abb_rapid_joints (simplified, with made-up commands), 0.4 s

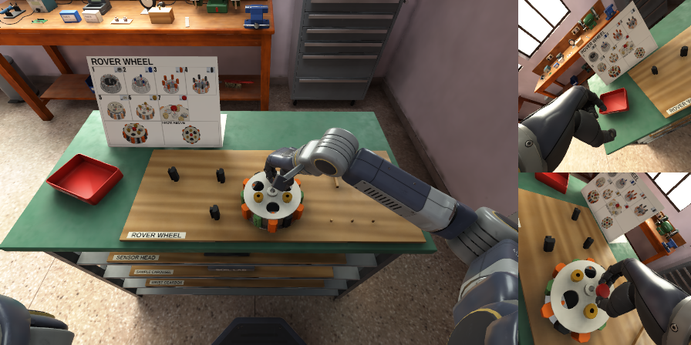R joints 41 59 -83 105 47 -69 22, 478 -51 118, 0 0 -100, 79 61 0, 21, tips 15 30 123, 24 65 125, 6 66 125, -10 43 56, -22 41 51. L joints 94 69 -41 99 77 -102 -10, 357 501 302, 0 0 -100, -100 0 0, 25, tips 15 -19 125, 15 -75 126, 6 -44 75, -10 -40 66, -21 -39 59. Torso joints 604. Base. Head 0 52. Camera 108 2 638, 61 0 -79, 0 -100 0
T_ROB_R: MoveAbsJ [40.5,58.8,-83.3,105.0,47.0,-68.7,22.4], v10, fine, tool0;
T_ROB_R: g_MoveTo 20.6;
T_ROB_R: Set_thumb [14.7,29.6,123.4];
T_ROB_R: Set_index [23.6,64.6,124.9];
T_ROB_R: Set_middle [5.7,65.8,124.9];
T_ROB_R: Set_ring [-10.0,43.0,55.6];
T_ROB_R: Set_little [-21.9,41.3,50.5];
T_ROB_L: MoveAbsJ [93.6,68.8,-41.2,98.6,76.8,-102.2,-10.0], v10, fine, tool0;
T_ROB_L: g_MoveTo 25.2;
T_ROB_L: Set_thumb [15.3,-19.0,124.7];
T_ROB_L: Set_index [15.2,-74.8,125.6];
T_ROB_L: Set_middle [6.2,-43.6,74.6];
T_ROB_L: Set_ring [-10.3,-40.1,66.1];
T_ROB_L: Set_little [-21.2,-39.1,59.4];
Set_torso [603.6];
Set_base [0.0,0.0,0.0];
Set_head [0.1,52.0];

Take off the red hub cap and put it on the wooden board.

T_ROB_R: MoveAbsJ [53.6,60.5,-82.6,99.3,59.2,-63.9,3.7], v300, fine, tool0;
T_ROB_R: g_MoveTo 5.8;
T_ROB_R: Set_thumb [15.6,44.8,119.5];
T_ROB_R: Set_index [22.3,55.9,122.3];
T_ROB_R: Set_middle [5.7,56.8,122.0];
T_ROB_R: Set_ring [-10.2,43.3,55.5];
T_ROB_R: Set_little [-21.5,41.3,50.5];
T_ROB_L: g_MoveTo 25.3;
T_ROB_L: Set_thumb [15.2,-19.1,124.7];
T_ROB_L: Set_index [15.1,-75.0,125.7];
T_ROB_L: Set_middle [6.3,-43.7,74.9];
T_ROB_L: Set_ring [-10.4,-40.2,66.4];
T_ROB_L: Set_little [-20.9,-39.1,59.2];
Set_base [-0.3,-0.2,0.0];
Set_head [0.2,52.0];
